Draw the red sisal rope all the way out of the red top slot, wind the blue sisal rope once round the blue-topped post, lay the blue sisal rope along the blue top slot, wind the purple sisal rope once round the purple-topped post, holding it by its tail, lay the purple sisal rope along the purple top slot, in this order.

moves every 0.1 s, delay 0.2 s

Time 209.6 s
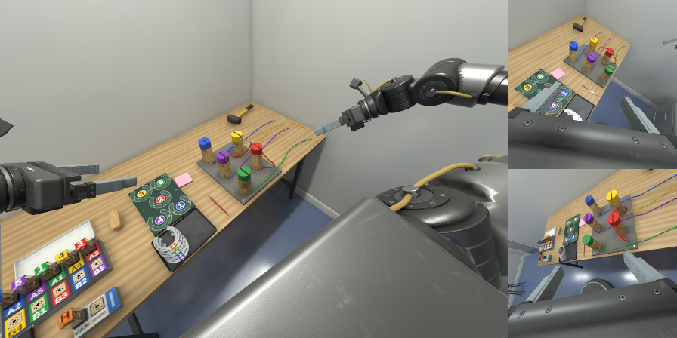C548 R555584370424563515549540577110e637527301 L424570309534563570593492463110e352540227

hold
R500502500 L500502500
R500508500e500508500 L500508500e500508500
R500517500e500517500 L500517500e500517500
R500525500e500524500 L500525500e500525500
R500529500e500525501 L500529500e500528500
R500526500e500524501 L500527500e500526500
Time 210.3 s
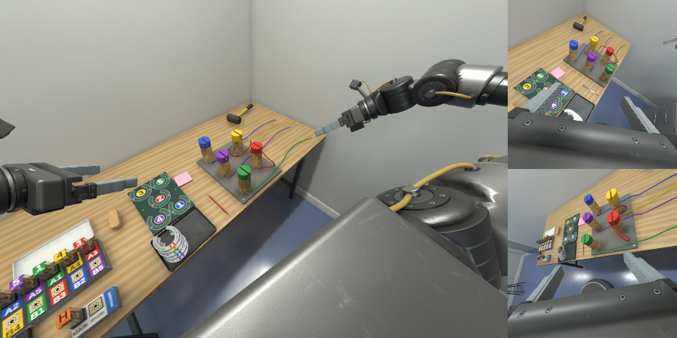C548 R555585370424563515549540577110e637527301 L424570309534563570593492463110e351541227

R500523500e500523500 L500524500e500523500
R500522500e500523500 L500522499e500522500
R500522499e500523500 L500521499e500522500
R500521500e500521500 L500520500e500521500
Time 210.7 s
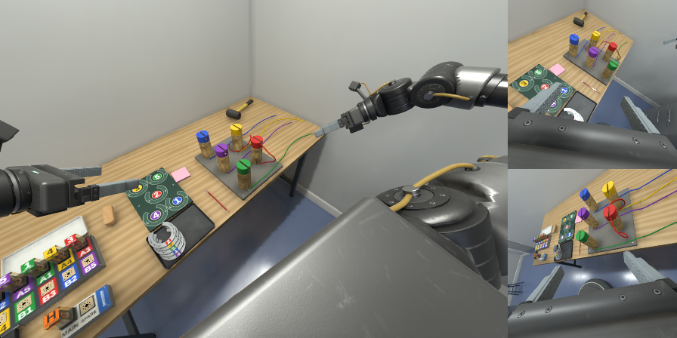C548 R556586370424563515549540577110e637529301 L424572309534563570593492463110e351543227

R500519500e500521499 L500519500e500520500
R500512500e500517499 L500513500e501514500
hold
hold
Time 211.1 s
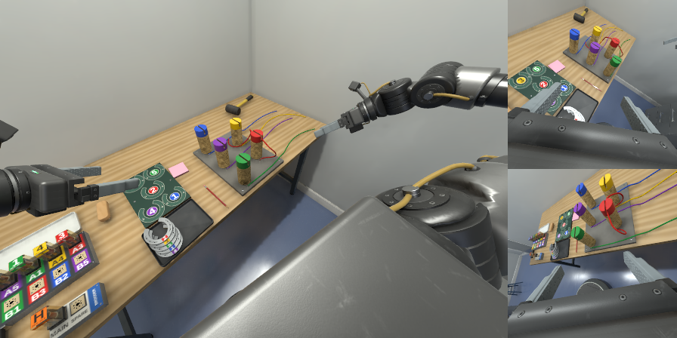C548 R556586370424563515549540577110e637528301 L424571309534563570593492463110e351542227

hold
hold
hold
R491502507500502498495 L490503498498497500493
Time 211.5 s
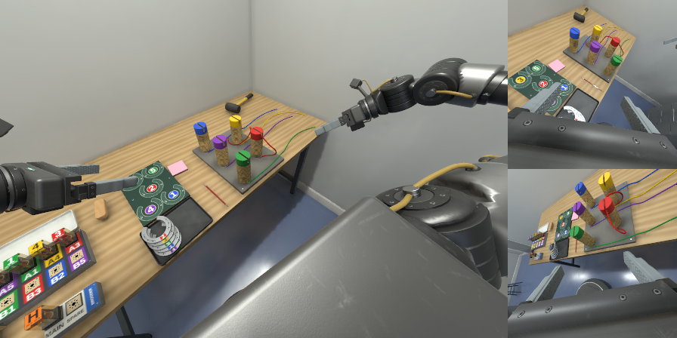C548 R556585370424563515549540577110e637527301 L424570309534563570593492463110e351540227

R481502515500505496486 L480506494495494501480
R467504524499508493500 L467510490492489502500
R460504529499510490490 L459513489490487503482
R460505530499510490500 L458514489489487503500e497486482
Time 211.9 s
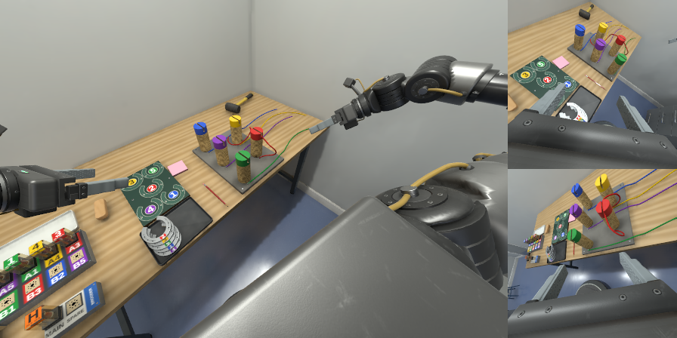C548 R549585375428567519555538574096e634531309 L417572307528567569595491471090e350539224

R466505529499510492500e459578564 L461513489490488502500e500482482
R469504527499510492490e447569562 L465511489491488502486e500481483
R468502525500508492500e445537554 L467510489491489502500e501482486
R467502523500508491500e452505542 L467510489491489502500e501484489
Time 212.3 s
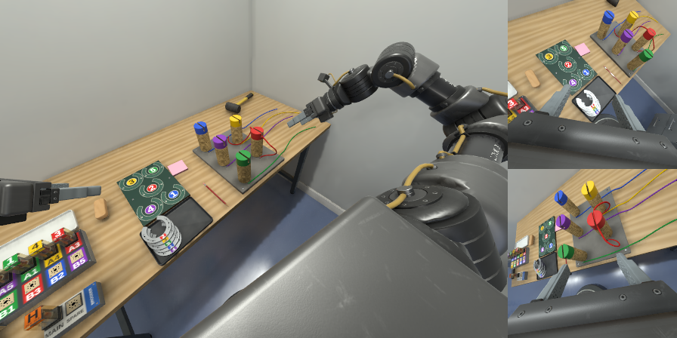C548 R535587386440575526569533565076e620557332 L401577303514577562599491489063e350533217

R465502524500508491490e458484534 L464511488491489502486e502484490
R462502528500510490500e454474533 L461512486490487503500e503480490
R460504531499511490490e447470533 L458513486489486503488e505476490
R457505534499512489500e439468531 L458512486489486503500e506477493
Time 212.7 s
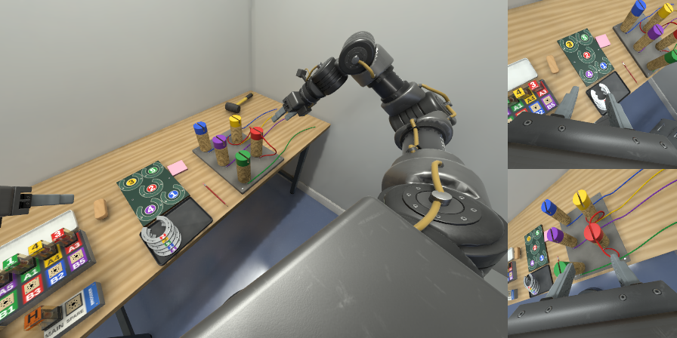C548 R521588397452582532579524556066e602555348 L387581298503585553600494505049e351527213

R457507535499512489491e433468527 L462511488490488503496e505484498
R458512535500513488500e431469521 L472509490493491502500e503491499
R464520534500513488496e433473515 L482506493495494501500e503493501
R475531531500512490500e442481509 L492502496
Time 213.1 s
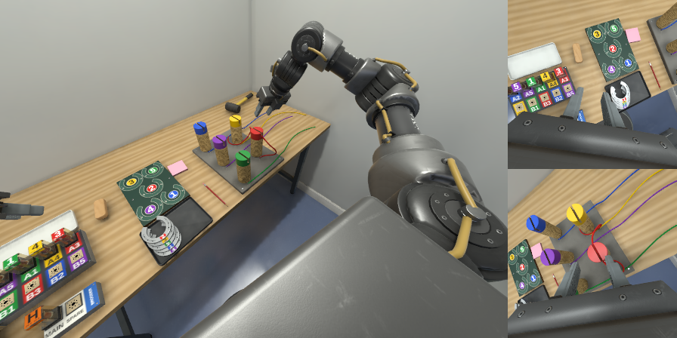C548 R504591410470588536590513543047e577543359 L373586294492591541598499522033e352520210

R487537526500509492500e456491505 L498500499499499501500
R496534519501507494500e470500503
R499524513501504496500
R501514506
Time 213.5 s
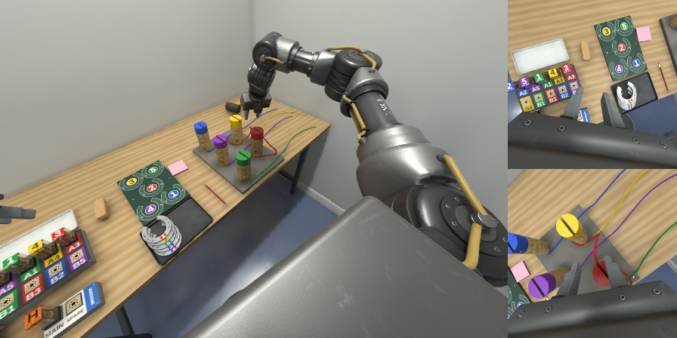C548 R497604420486591538595502530043e557538362 L370586293490591539597500525033e353519211

hold
R501501500500501500500
hold
hold
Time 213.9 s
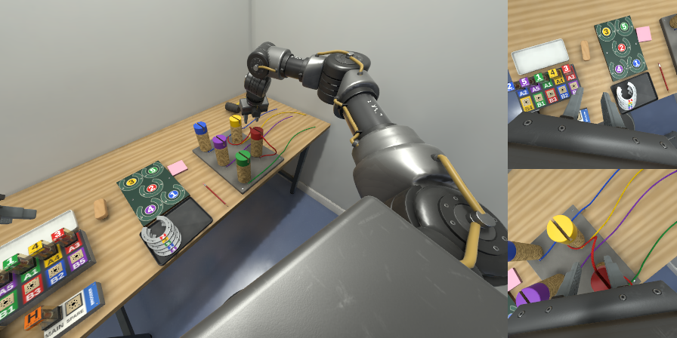C548 R497607422488591539596500529043e555540362 L370586293490591539597500525033e353519211

R499508505500501500496
R499516510500502500490
R498526516500504500500
R498531519501504500496
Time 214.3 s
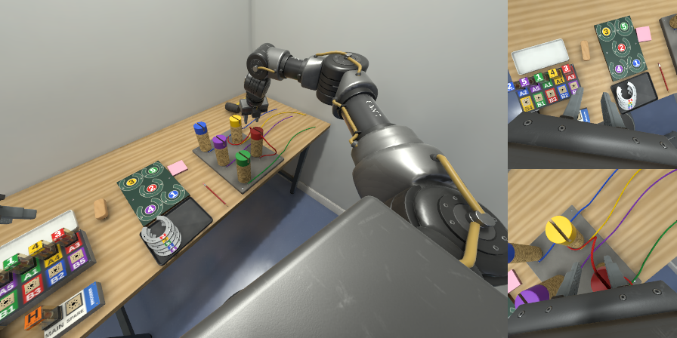C548 R497612425489592539596500526033e553541363 L370586293490591539597500525033e353519211

R498533518501503500500
R498529515500502500500
R498522511
R498515507
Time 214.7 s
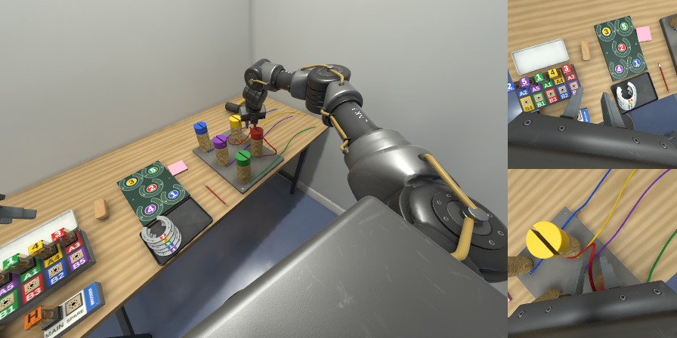C548 R496623431491592539597500523029e546549363 L370586293490591539597500525033e353519211

R500508503
R500502501501500500497
hold
hold
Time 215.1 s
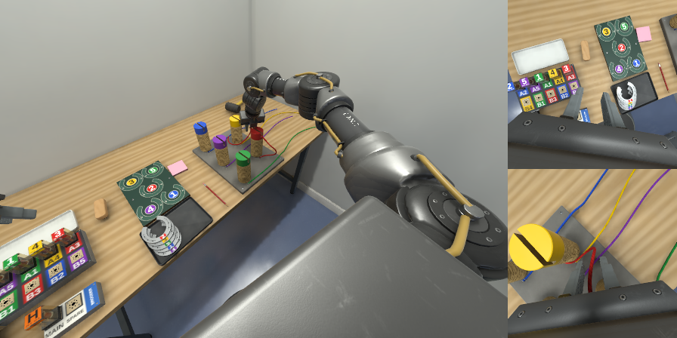C548 R496627433491591540598500522026e543551363 L370586293490591539597500525033e353519211

R500500500500500500474
hold
hold
hold
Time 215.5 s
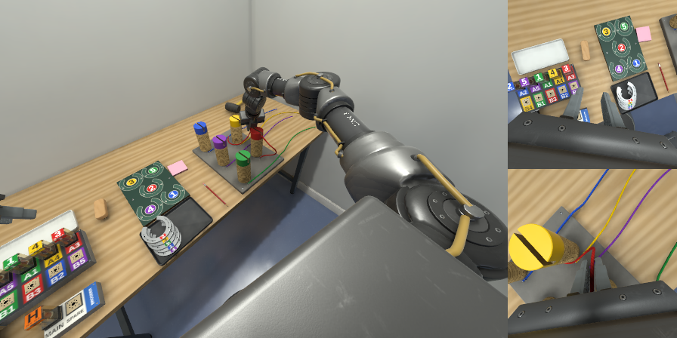C548 R496627433491591540598500522005e543551363 L370586293490591539597500525033e353519211

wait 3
R500489499
R501476498
R503461496
R505452492
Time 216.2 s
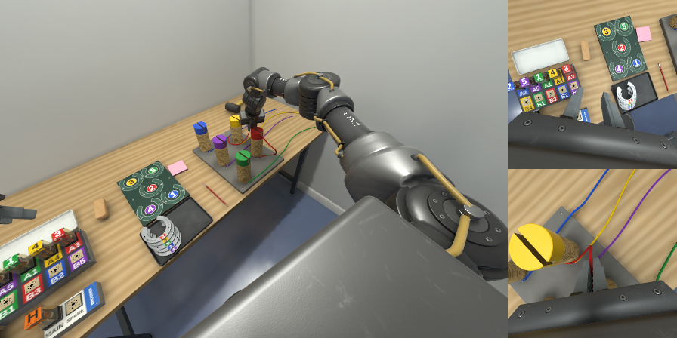C548 R495624433491591540597500522005e544549362 L370586293490592539597500525033e353519210

R508447487
R510446483499500500500e518464496
R512447480e519457493
R512448478e518452490
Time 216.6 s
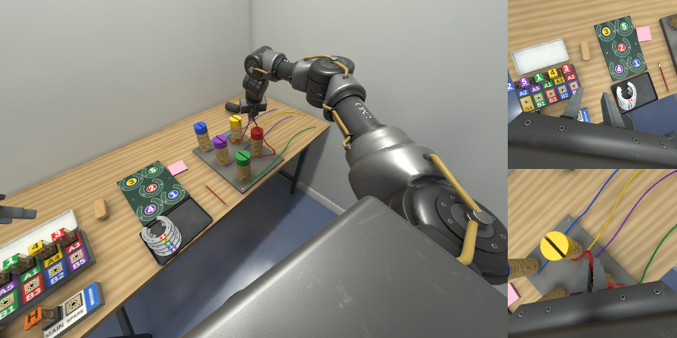C548 R498603428491591540597500522005e551537362 L370586293490591539597500525033e353519211

R518453475e522454488
R525459472498500499500e530457484
R535473469e541465482
R543487467e549476482
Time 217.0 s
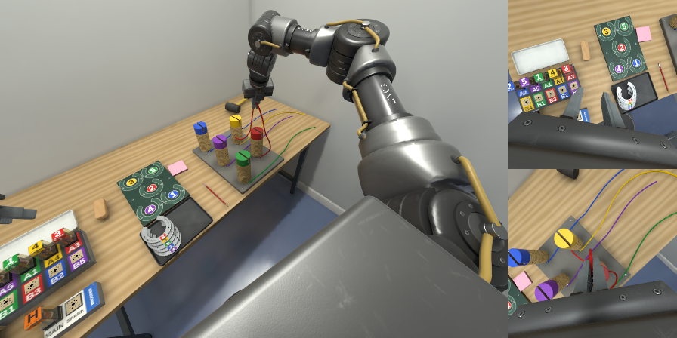C548 R504586420491591540597500522005e561520357 L370586293490591539597500525033e353519211

R548503468e554494485
R549511469498500500500
R549516470
R547516472
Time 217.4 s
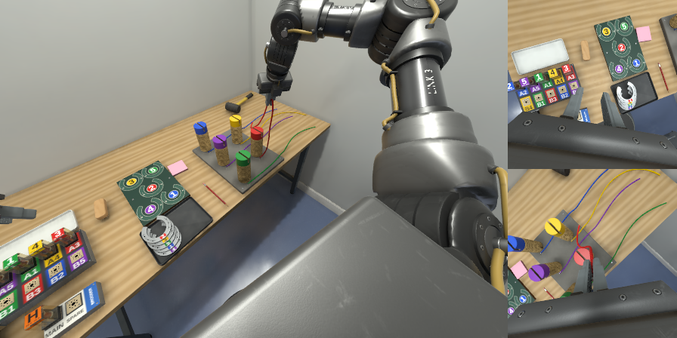C548 R520582408491592539597500522005e581515351 L370586293490591539597500525033e353519211

R544515473
R539513475
R530510481
R520507488
